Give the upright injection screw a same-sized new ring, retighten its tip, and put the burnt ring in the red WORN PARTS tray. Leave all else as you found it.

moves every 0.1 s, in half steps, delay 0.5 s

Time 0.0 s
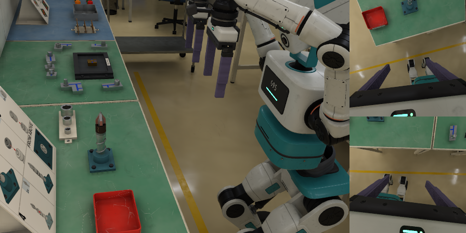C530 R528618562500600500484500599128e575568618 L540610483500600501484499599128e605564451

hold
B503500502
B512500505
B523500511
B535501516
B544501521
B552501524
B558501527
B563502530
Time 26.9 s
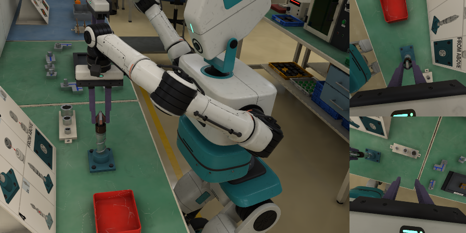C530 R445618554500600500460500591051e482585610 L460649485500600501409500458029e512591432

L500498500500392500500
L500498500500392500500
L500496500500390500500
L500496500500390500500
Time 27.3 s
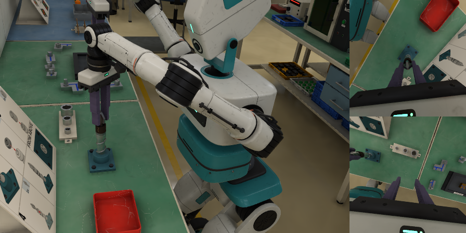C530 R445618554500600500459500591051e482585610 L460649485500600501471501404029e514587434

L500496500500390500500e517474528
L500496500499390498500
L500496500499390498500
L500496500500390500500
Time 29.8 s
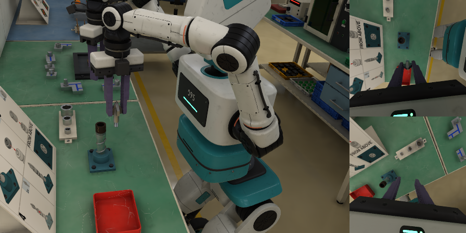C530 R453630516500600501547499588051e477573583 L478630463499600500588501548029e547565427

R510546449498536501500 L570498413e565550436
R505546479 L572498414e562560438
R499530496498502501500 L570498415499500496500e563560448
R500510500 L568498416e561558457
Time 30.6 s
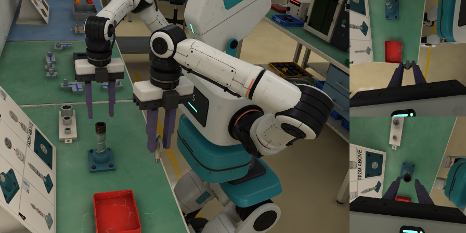C530 R460646485501600501594499533051e477571558 L509630426499600500588501548029e577584394

L516496479e519500504
Le508496503
hold
hold
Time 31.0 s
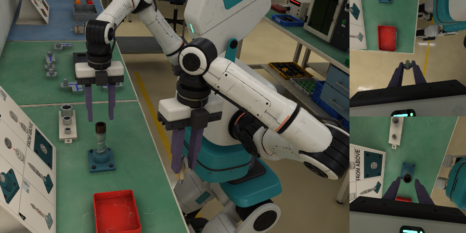C530 R460647485500600500594500533051e477571558 L523630409500600501588500548029e588597387

R500518500 L500500500
R499538498
R499544498
R499536498499500503500
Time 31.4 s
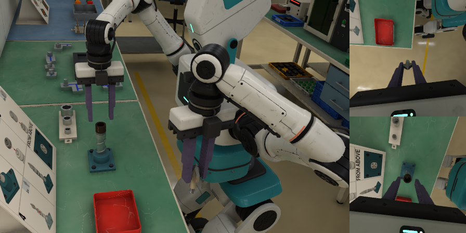C530 R460647485500600500594500533051e477571558 L526630406500600500588500548029e590597388

R500520500
hold
hold
R500500500500500500460
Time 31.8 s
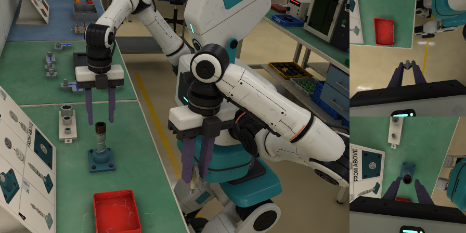C530 R460653485500600500594499533051e475573557 L526630406500600500588500548029e590597388

R500500500500500500460
R500500500500500500460
hold
hold
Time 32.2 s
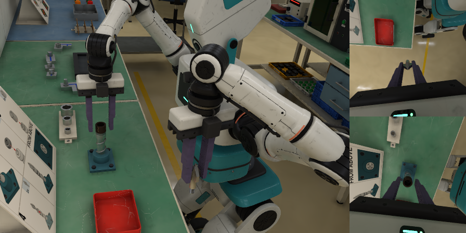C530 R460656485499600500594501533051e475573557 L526630406500600500588500548029e590597388

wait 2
R500500500500500500468
hold
Re481516505
Re461534511
Re456542513
Re459546509
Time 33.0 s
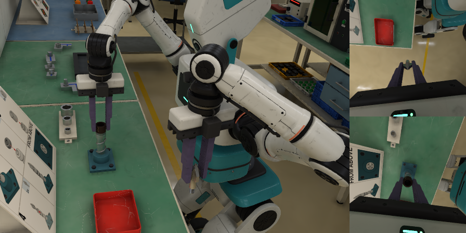C530 R460656485499600500594501533031e475573557 L526630406500600500588500548029e590597388

Re460548507
Re461550504
R499496498e468544500
R500474496e489518494
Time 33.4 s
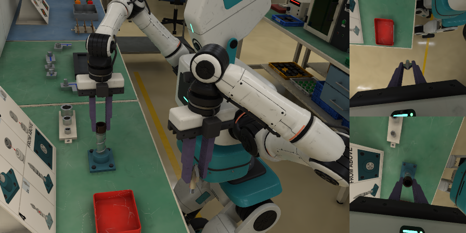C530 R460656485499600500594501533031e468579559 L526630406500600500588500548029e590597388

R507458484499500498500
R520468452497500499500
R528490423493500498500
R532512411492498497500
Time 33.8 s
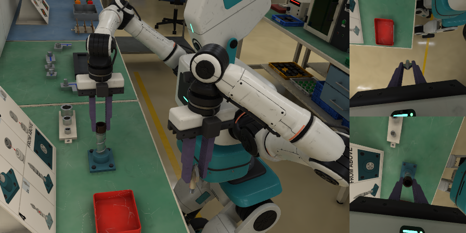C530 R460655485499600500594501533031e460589560 L526630406500600500588500548029e590597388

R531526413490500497500
R532536415490500497500
R530544416490500497500
R528548416491500499500
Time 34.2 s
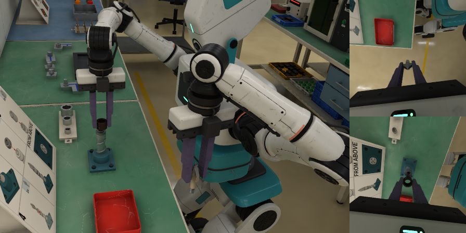C530 R463649475501600498594500533031e462589552 L526630406501600500588500548029e590597388

R529548418491500499500
R530546422490500497500
R526544428490500497500
R517540444
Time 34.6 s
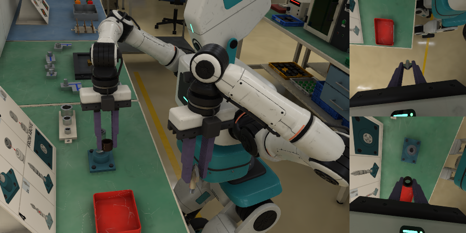C530 R470657456503600492594499533031e464593537 L526630406501600500588500548029e590597388

R512534463
R506520483
R501506497498500501500
hold
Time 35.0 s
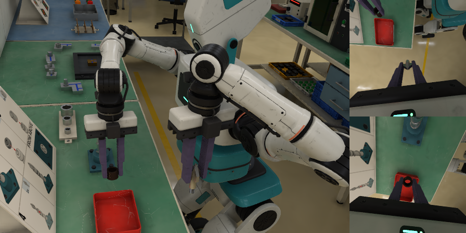C530 R477667439505599486594499533031e468600524 L526630406501600500588500548029e590597388

hold
R499518496
R500538494
R502546495
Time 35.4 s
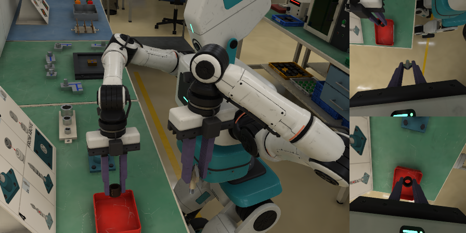C530 R479672435505599485594500533031e469603520 L526630406500600500588500548029e590597388

R502540495
R501530497
R500520500
R500510500
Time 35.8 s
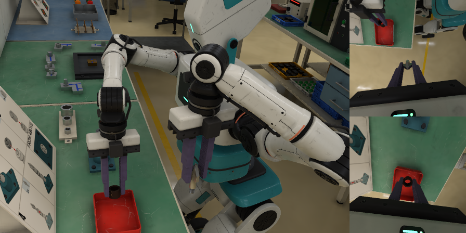C530 R478676434505599485594500533031e469605519 L526630406500600500588500548029e590597388

R500504500500500500513
hold
hold
hold
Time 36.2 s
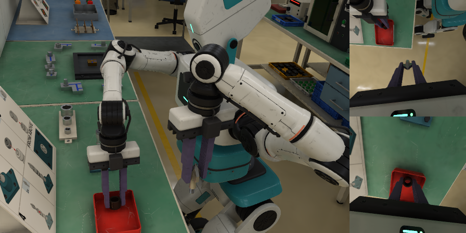C530 R479683433505599485594500533031e468609518 L526630406500600500588500548029e590597388

hold
hold
hold
hold
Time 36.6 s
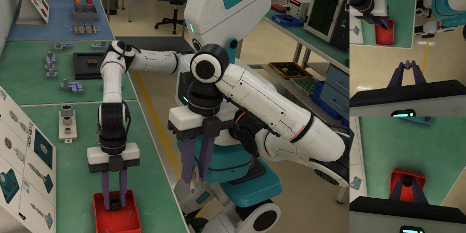C530 R479684433505599485594500533033e468609518 L526630406500600500588500548029e590597388

R500474500
R497444503
R489424517
R481418533502500499500
R472418549504500500500
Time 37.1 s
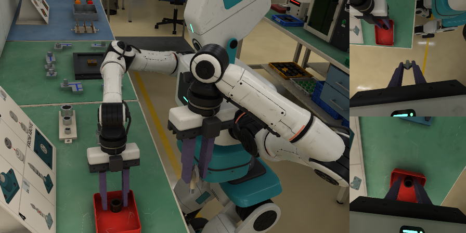C530 R479684433505599485594500533044e468609518 L526630406500600500588500548029e590597388

R465424560504500500500
R462430568504500500500
R457438572504500500506
R455454577504500500500
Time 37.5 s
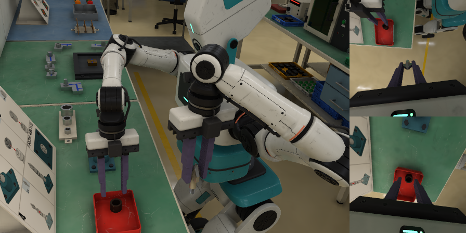C530 R476669437505599485594500533044e468602522 L526630406500600500588500548029e590597388

R451470585504500500500e482480569
R448484588507500502500
R447494591
R447502591504500500500
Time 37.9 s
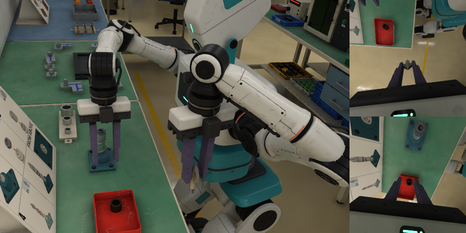C530 R468653451504599488594500533044e464595534 L526630406500600500588500548029e590597388

R445502592504500500500
R447500591507500502500
R447500591
R447500591504500500500e499508569
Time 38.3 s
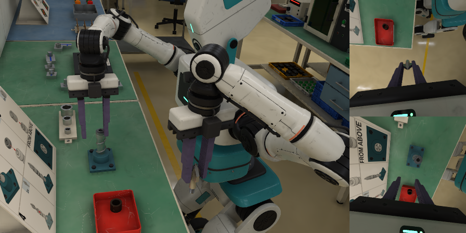C530 R455649473503600491594500533050e460592551 L526630406500600500588500548029e590597388

R447502591504500500500e504506565
R449500590505500502500
R447500591505500502500
R447504591505500502500
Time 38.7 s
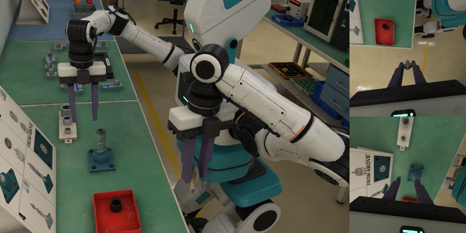C530 R445649490502600493594500533050e457595567 L526630406500600500588500548029e590597388

R448512588507500502500
R451530583
R456550575504500500500
R469572553e504528537
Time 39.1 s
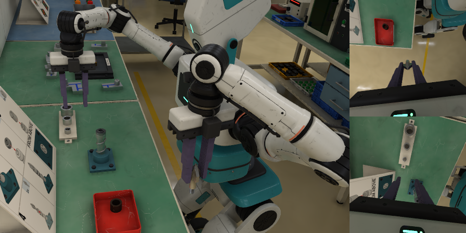C530 R433649510501600496594500533050e457598582 L526630406500600500588500548029e590597388

R482584531
R492574514
R498556505
R501530502
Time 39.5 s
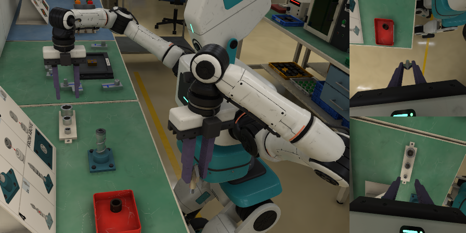C530 R421658530501600499594499533050e458604593 L526630406500600500588500548029e590597388

hold
hold
hold
hold
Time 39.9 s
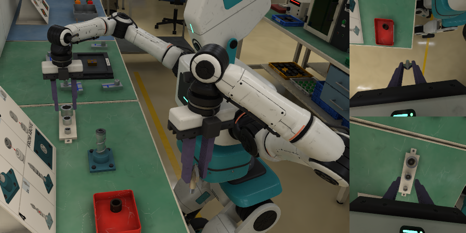C530 R419671533501600500594499533050e458609597 L526630406500600500588500548029e590597388

R500520500501500502500
R500542500
R500548500
R500540500
R502524499
R500508500
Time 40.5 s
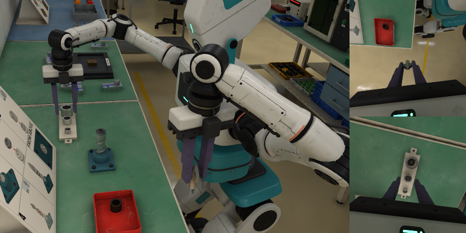C530 R419673533500600500594500533050e458611597 L526630406500600500588500548029e590597388

hold
R500500500500500500460
R500500500500500500460
R500500500500500500460
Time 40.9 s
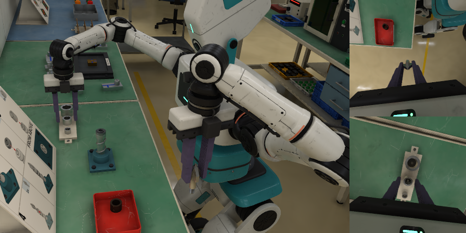C530 R420682533500600500594500533050e457614598 L526630406500600500588500548029e590597388

hold
R500500500500500500469
hold
R500496500
R500472500
